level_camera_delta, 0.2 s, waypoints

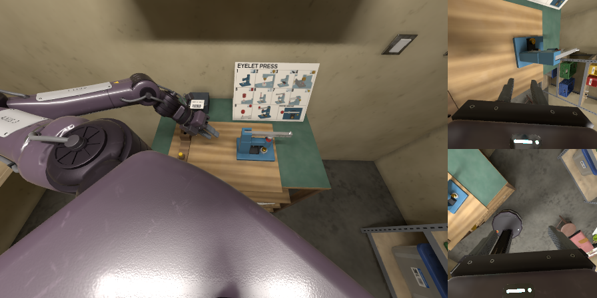R 461 263 19, 0 100 0, 77 0 -64, 110. L -48 496 358, 64 77 -3, 74 -63 -24, 36. Base. Head 40 59. Camera 688, 0 86 51, 100 0 0

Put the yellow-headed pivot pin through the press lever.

R500501500 L455524497529532490500 B500500500
